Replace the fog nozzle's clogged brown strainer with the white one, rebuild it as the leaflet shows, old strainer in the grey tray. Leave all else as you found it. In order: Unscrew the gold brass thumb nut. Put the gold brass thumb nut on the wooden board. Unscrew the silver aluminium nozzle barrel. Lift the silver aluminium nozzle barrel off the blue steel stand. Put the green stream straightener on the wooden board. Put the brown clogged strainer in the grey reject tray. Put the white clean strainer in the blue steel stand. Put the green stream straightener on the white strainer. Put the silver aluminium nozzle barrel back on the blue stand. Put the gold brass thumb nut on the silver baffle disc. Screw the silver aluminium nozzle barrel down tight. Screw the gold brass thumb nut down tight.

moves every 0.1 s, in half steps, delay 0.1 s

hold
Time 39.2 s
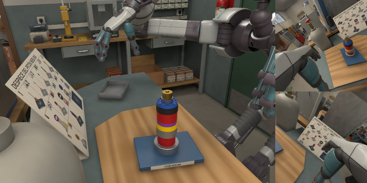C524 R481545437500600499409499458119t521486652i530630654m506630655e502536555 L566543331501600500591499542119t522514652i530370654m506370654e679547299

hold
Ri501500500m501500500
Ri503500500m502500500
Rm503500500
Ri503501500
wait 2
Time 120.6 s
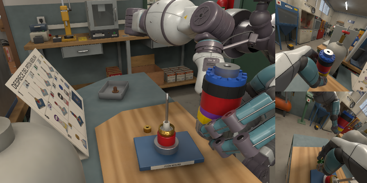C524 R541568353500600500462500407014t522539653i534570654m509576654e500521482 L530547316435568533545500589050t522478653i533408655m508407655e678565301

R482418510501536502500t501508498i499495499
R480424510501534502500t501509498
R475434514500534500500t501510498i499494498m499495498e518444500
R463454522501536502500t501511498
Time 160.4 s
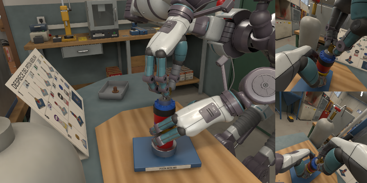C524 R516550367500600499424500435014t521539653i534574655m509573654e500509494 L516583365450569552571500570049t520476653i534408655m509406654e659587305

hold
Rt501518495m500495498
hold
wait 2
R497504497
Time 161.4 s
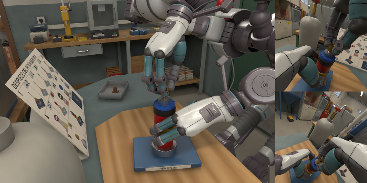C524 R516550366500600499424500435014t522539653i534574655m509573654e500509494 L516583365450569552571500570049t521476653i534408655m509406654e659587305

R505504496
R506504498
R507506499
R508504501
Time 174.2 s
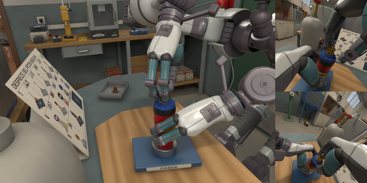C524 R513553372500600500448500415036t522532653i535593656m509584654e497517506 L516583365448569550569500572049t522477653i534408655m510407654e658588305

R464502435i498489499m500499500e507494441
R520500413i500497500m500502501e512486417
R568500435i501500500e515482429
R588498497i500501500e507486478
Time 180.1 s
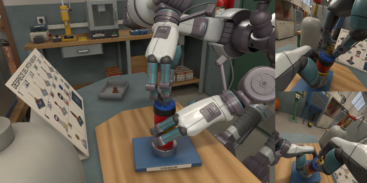C524 R515553366500600500455500411019t522539654i534578655m509577654e497517500 L516583365448569550569500572049t522477653i534409655m510407654e658588305

Rt500501500i500498500m500499500
Rt501510498i499494499m500496498
Rt501519495i499490497m499492496
Rt502521493i498490496m499490495
Rt501516495i499492497m499491496
Rt501517495i499492498m500490496
hold
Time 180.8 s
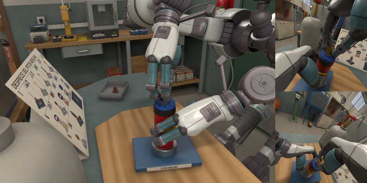C524 R515553366500600500455500411016t521540653i534577654m508576655e497517500 L516583365448569550569500572049t522477653i534409655m510407654e658588305

hold
hold
hold
hold
hold
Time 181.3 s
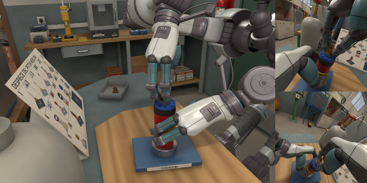C524 R515553366500600500455500411016t521540653i534577655m509576655e497517500 L516583365448569550569500572049t522477653i534409655m510407654e658588305

Rt502518494
Rt502521493i498491497m499489495
Rt502523492i498490496m499488494
Rt502524492i498489496 Lt502471494
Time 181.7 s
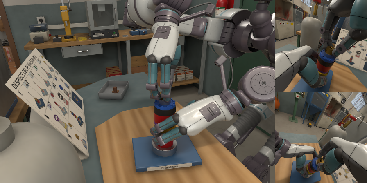C524 R515553366500600500455500411015t521540653i534576654m508575655e497517501 L516583365448569550569500572049t522477653i534409655m510407654e658588305

hold
Rt503524492i498490497
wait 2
R499498496500516500500
R499498496500536500500
R499498496500554500500
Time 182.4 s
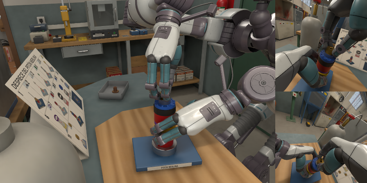C524 R516553366500600500448500414014t520540653i534576654m508573654e498516500 L516583365448569550569500572049t522478653i534409655m510408654e658588305

R499498496501566502500m500492497e520452456
R499496496501572502500
R500496494501568502500t508524492
R499496496501552502500
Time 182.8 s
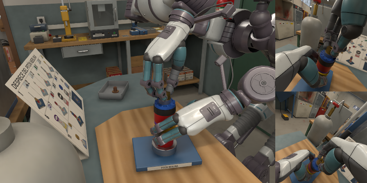C524 R516553366501600500415501447013t516540653i534575654m508574654e501508492 L516583365448569550569500572049t522478653i534409655m510408654e658588305

R499496496501536502500t511525492m500490496e516476464 Lt501470493
R499496496500528503500
R499502498500494500500 L499500498500500500500
Rt513525492m499489495
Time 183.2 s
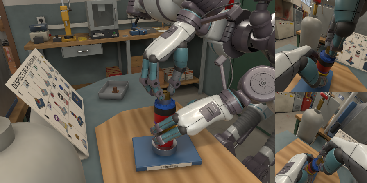C524 R516553366500600500405500468014t515540653i534574654m509575654e504504485 L516583365448569550569500572049t522478653i534409655m510408654e658588305

L499502498
hold
hold
Rt513526491
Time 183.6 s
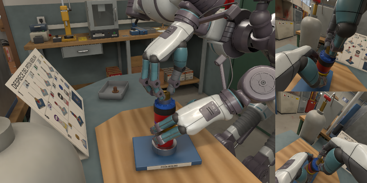C524 R516553366501600500408501461014t517540653i534575654m509574654e503505487 L516583366448569550569500572049t522478653i534409655m510408654e657588305

hold
R500500494
hold
Rt514526491m499490496
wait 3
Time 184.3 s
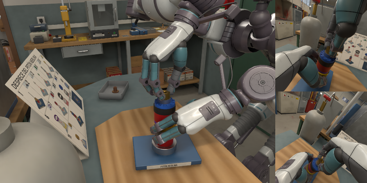C524 R516553367501600500408501461014t517540653i534575654m508573654e503505487 L516583366448569550570500572049t522478653i534410655m510408654e657588305

Rt515526491m500491496
hold
hold
R501502492t516527491i498490497
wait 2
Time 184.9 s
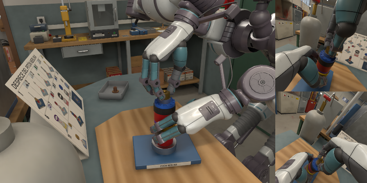C524 R516553367501600500408501461014t518540653i534575654m508573654e503505487 L516583366448569550570500572049t522478653i534410655m510408654e657588305

hold
hold
hold
hold
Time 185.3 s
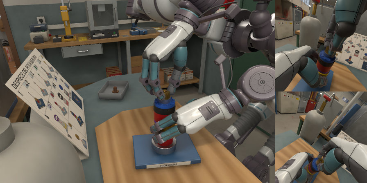C524 R516553367501600500408501461014t519540653i534575654m508573654e503505487 L516583366448569551570500572049t522478653i534409655m510408654e657588305

hold
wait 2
Lt499470493m499512497
hold
hold
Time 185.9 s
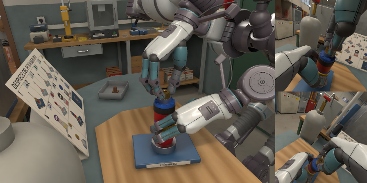C524 R516553367501600500408501461014t519540653i534575654m508573654e503505487 L516583367448569551570500571049t523478653i534410655m510408654e657588305

hold
hold
hold
hold
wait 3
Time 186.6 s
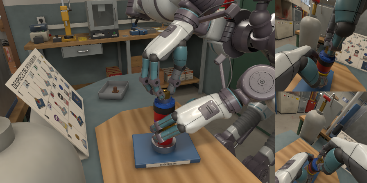C524 R516553367501600500408501461014t520540653i534575654m508573654e503505487 L516583367448569551570500572049t523478653i534410655m510409654e657588305

hold
hold
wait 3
Lt497469493
hold
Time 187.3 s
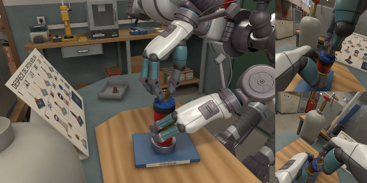C524 R516553367501600500408501461014t520540653i534575654m508573654e503505487 L516583367448569551570500571049t523478653i534410655m510409654e657588305

hold
hold
Ri497489496m500492497
hold
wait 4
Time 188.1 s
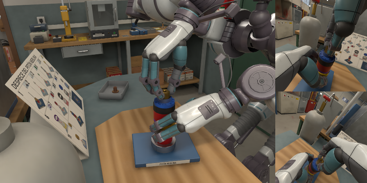C524 R516553367501600500408501461014t520540653i533576654m509574654e503505487 L516583367448569551570500571049t523479653i534410655m510409655e657588305

hold
hold
hold
Lt496469493
hold
